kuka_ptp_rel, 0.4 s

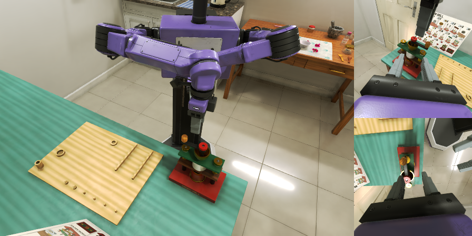R joints 114 18 79 84 -33 -107 27, 510 -22 1079, 1 1 -100, -94 34 -1, 46. L joints 115 6 69 138 -84 -140 7, 383 -2 1049, 94 1 -34, 1 -100 0, 46. Torso joints 758. Base. Camera 978 -98 1553, -72 1 -69, 0 100 2

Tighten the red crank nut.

R: PTP_REL {A1 2.71, A2 2.27, A3 -0.22, A4 3.56, A5 2.31, A6 -0.56, A7 1.38}
L: PTP_REL {A1 -0.11, A2 0.11, A3 -0.02, A4 -0.04, A5 -0.19, A6 0.07, A7 -0.17}
